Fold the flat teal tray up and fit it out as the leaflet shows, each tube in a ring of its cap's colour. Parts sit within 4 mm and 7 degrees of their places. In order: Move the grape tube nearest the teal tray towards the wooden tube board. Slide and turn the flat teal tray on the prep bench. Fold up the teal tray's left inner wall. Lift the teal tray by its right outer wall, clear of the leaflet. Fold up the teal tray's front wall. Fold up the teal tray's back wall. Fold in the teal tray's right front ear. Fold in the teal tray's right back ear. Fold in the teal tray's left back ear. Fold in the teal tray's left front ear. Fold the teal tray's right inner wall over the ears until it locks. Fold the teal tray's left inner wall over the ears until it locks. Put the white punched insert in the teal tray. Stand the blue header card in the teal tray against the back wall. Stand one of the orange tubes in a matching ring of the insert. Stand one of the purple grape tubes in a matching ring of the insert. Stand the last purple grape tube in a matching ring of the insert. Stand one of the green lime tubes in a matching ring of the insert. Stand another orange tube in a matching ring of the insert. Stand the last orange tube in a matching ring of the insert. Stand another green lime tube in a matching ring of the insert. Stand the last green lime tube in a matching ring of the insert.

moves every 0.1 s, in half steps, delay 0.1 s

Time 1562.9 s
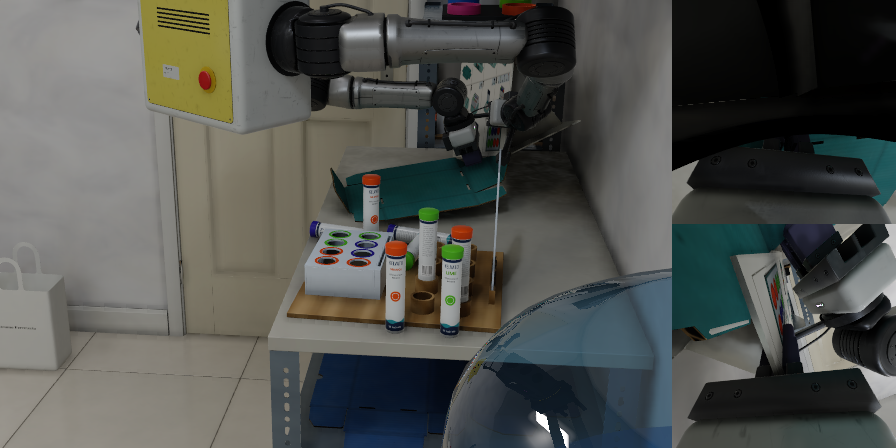C520 R590624762485535592402487489003e589564651 L581654768538592503482511402006e482608780

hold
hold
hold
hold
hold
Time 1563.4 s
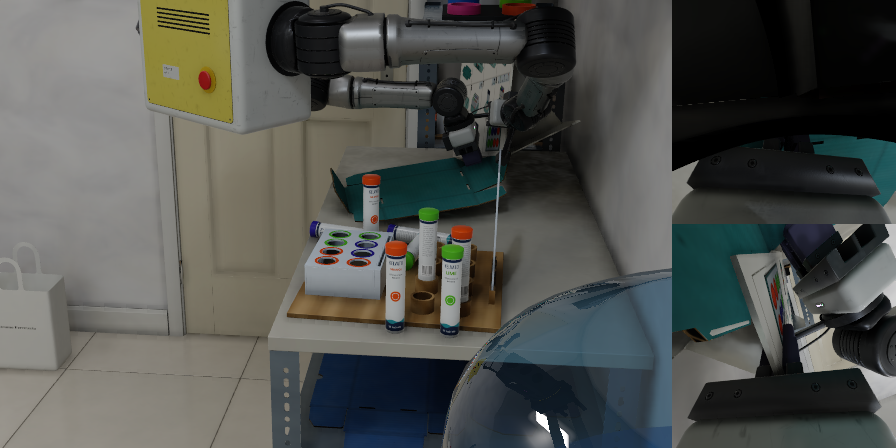C520 R590624762485535592402487489003e589564651 L581654768538592503482511402006e482608780

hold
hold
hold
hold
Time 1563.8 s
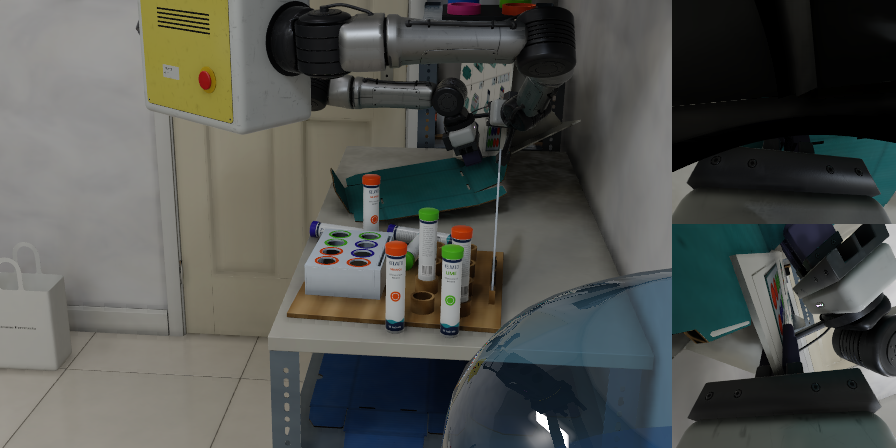C520 R590624762485535592401487489003e589564651 L581654768538592503482511402006e482608780

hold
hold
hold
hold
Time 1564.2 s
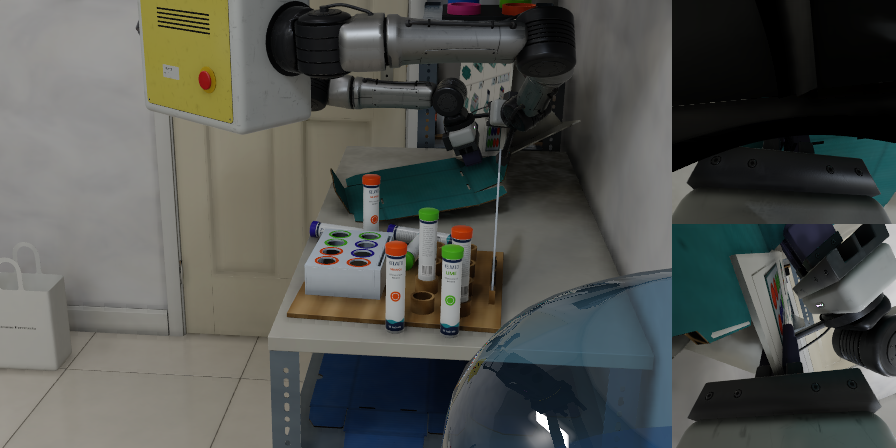C520 R590624762485535592402487488003e589564651 L581654768538592503482511402006e482608780

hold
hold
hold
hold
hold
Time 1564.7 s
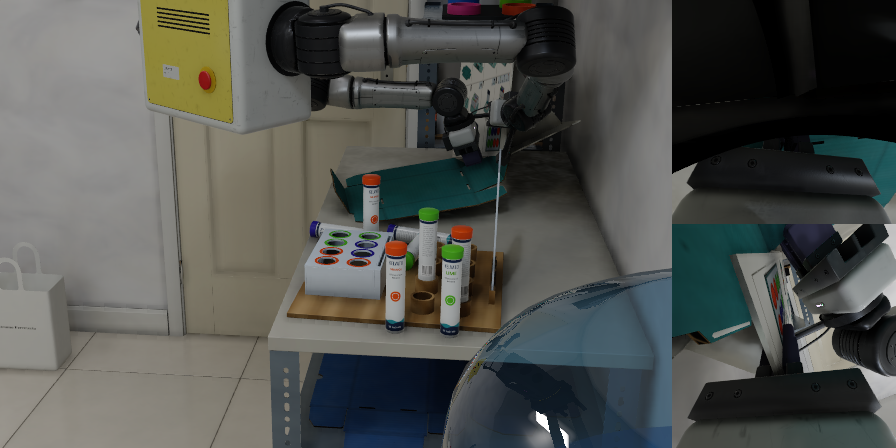C520 R590624762484535592402487488003e589564651 L581654768538592503482511402006e482608780

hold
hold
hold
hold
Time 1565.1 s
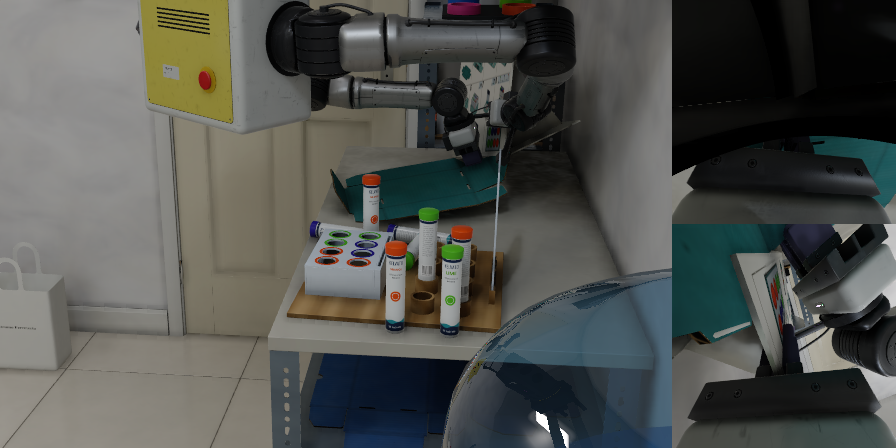C520 R590624762485535592402487489003e589564651 L581655768538593503481511402006e483608780

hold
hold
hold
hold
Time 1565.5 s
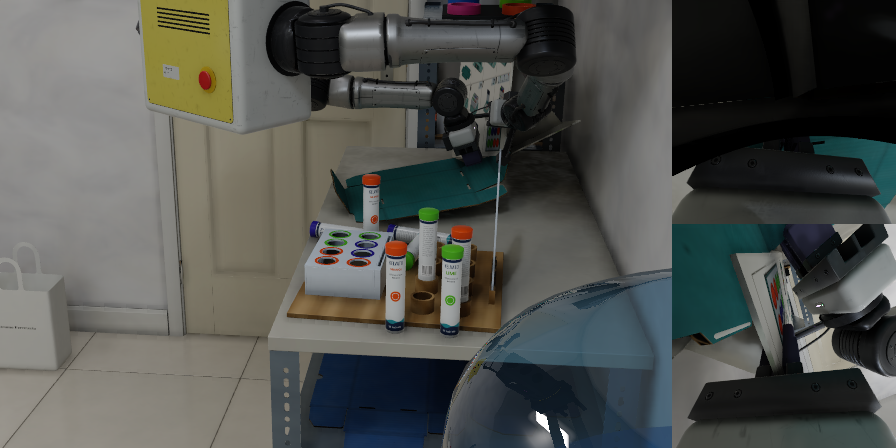C520 R590624762484535592402487488003e589564651 L581654768538592503482511402006e482608780

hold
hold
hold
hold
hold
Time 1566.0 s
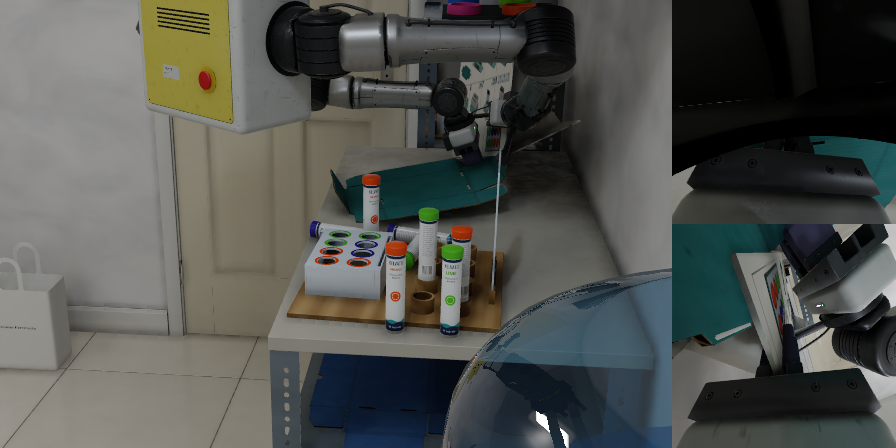C520 R590624762484535592402487488003e589564651 L581654768538592503482511402005e482608780

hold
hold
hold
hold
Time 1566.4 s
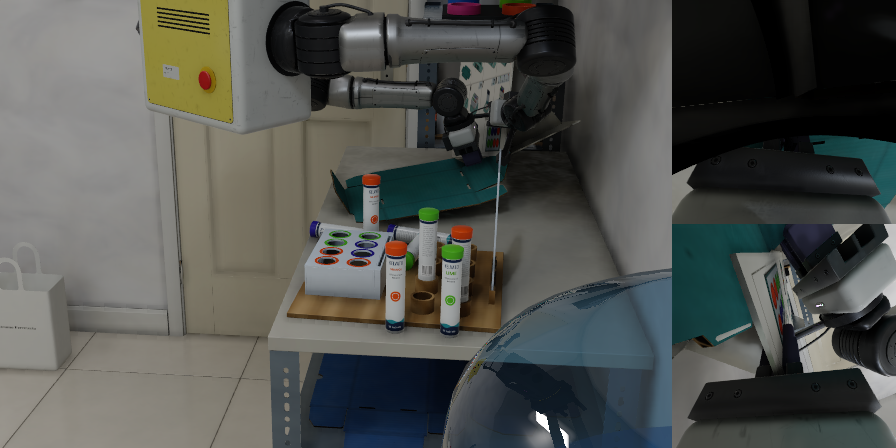C520 R590624762484535592402487488003e589564651 L581654768538592503482511402005e482608780

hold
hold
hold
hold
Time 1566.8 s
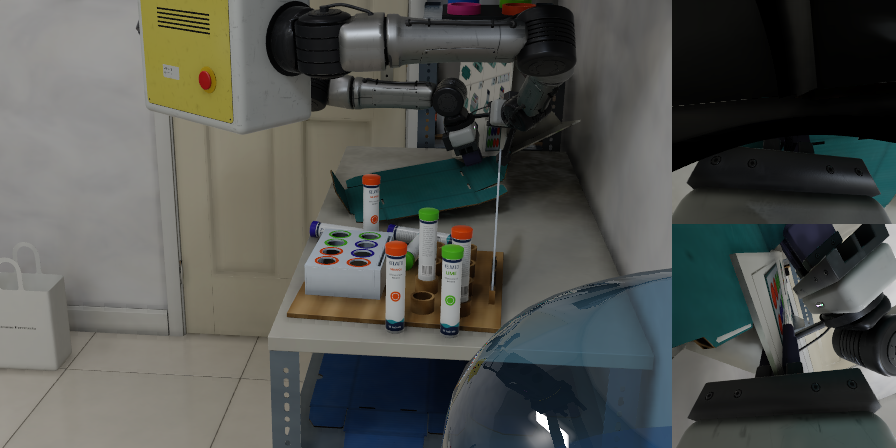C520 R590624762484535592402487488003e589564651 L581654768538592504483511402005e482608780

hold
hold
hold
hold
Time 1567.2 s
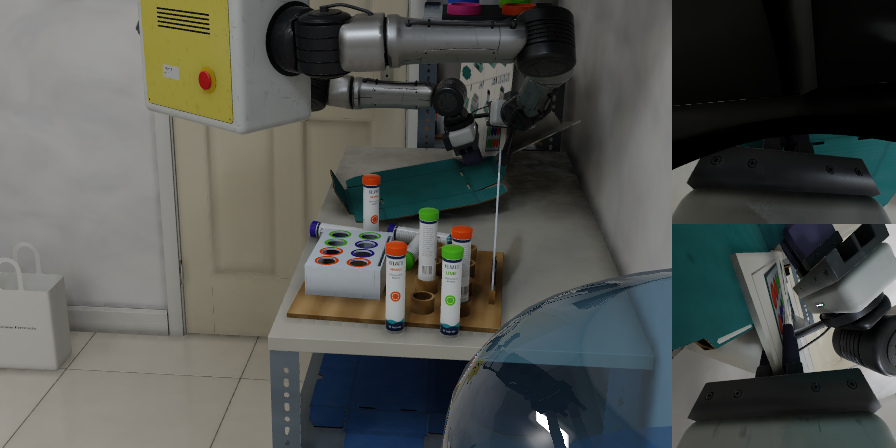C520 R590624762485535593402487489003e589564651 L581655768538592503482510402005e482608780

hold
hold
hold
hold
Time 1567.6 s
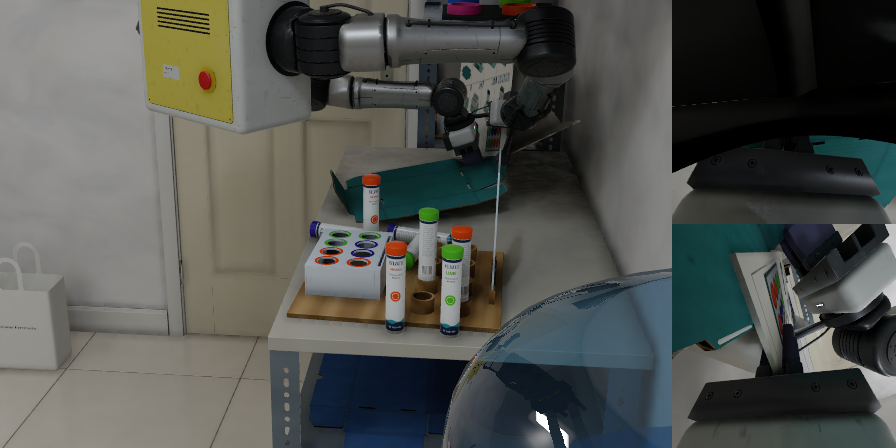C520 R590624762485535592402487489003e589564651 L581654768538592503482511402005e482608780

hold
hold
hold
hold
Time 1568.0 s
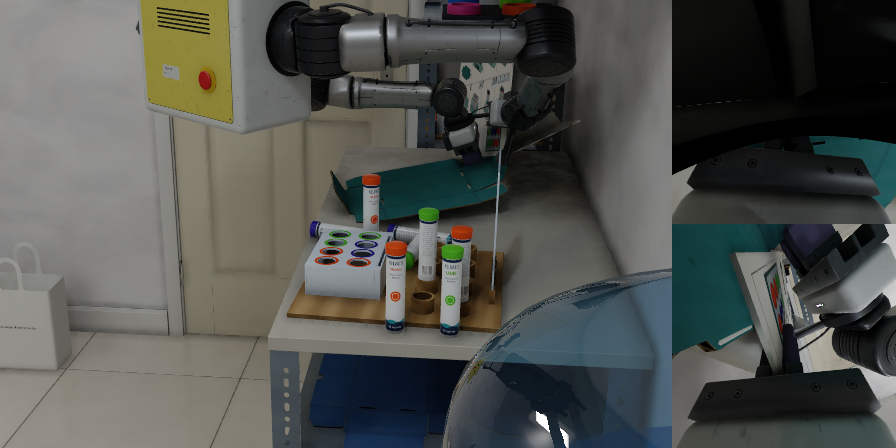C520 R590624762484535592402487488003e589564651 L581654768538592503482511402005e482608780

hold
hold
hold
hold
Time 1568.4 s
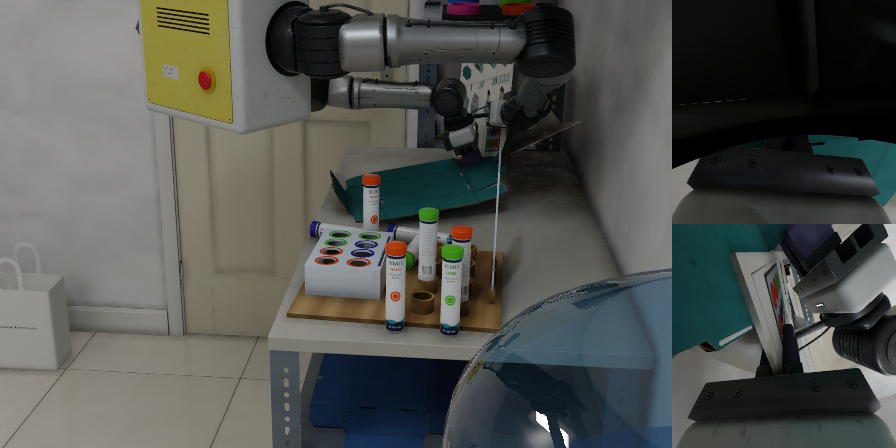C520 R590624762485535593402486489003e589564651 L581655768538592503484510402003e482608780

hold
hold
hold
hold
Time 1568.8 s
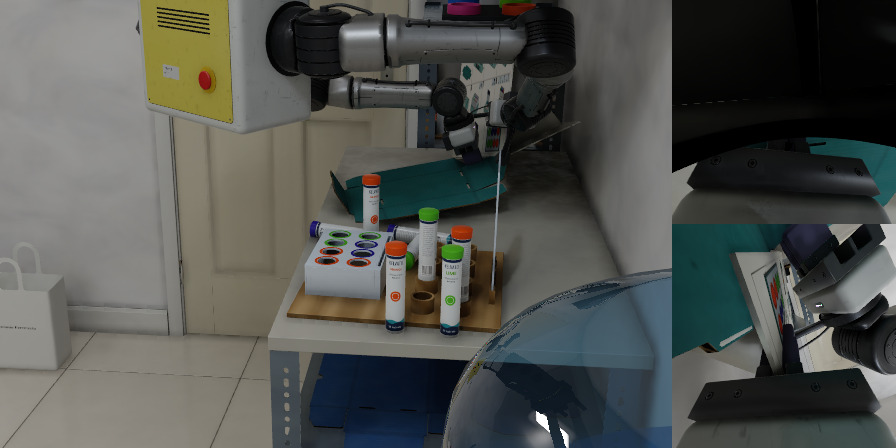C520 R590624762485535593402486489003e589564651 L581654768538592502484509402000e482608780

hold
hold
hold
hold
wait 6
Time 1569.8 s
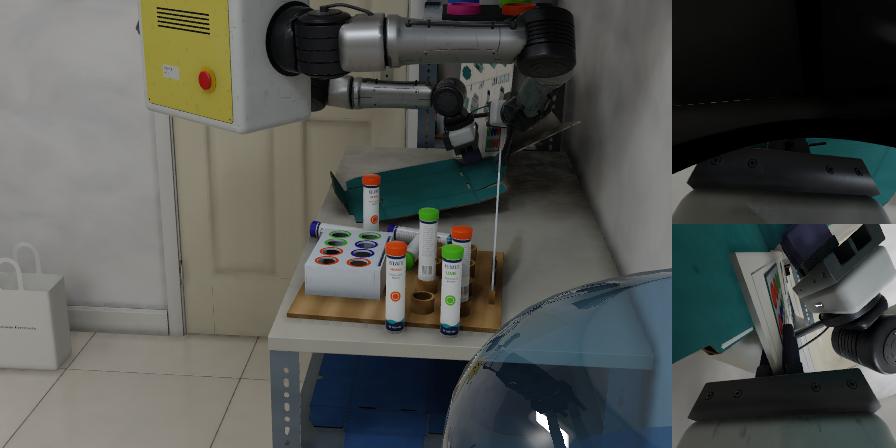C520 R590624762485535593402486489003e589564651 L581654768538592502484509402000e482608780

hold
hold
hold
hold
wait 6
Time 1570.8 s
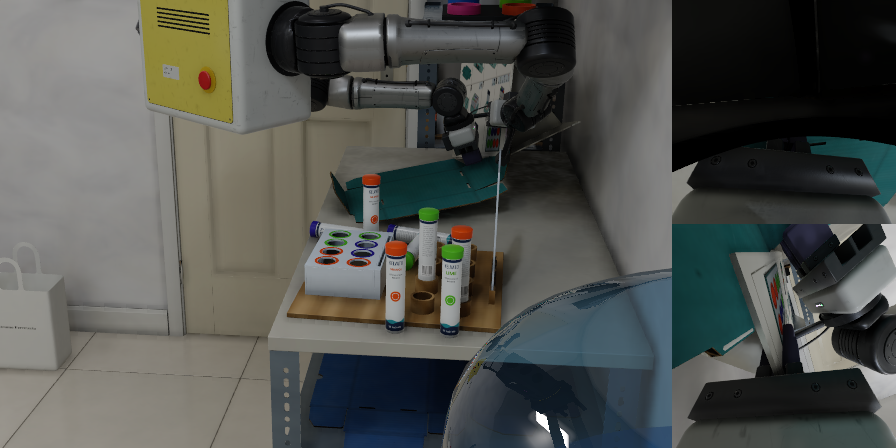C520 R590624762485535593402486489003e589564651 L581655768538592502484509402001e482608780

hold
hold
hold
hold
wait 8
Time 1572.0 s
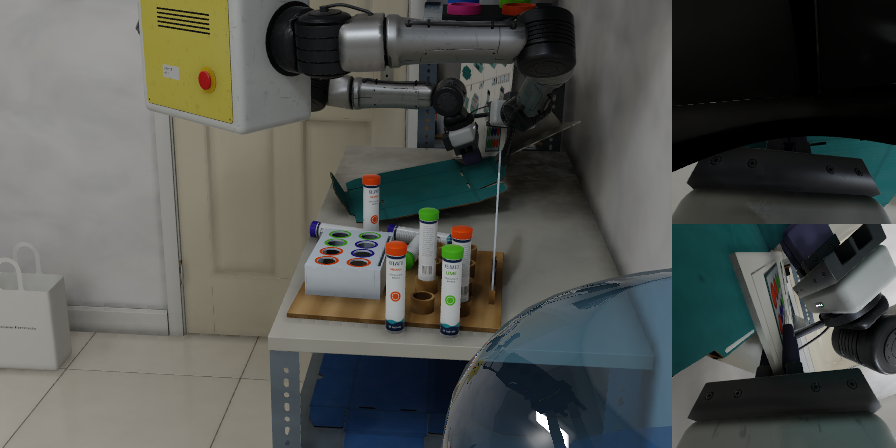C520 R590624762485535593402486489003e589564651 L581655768538592502484509402001e482608780

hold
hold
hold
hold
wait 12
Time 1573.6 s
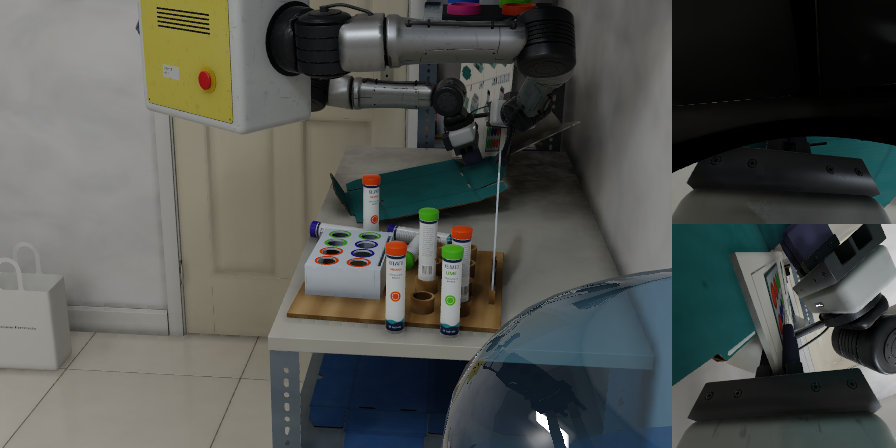C520 R590624762485535593402486489003e589564651 L581655768538592502484509402000e482608780

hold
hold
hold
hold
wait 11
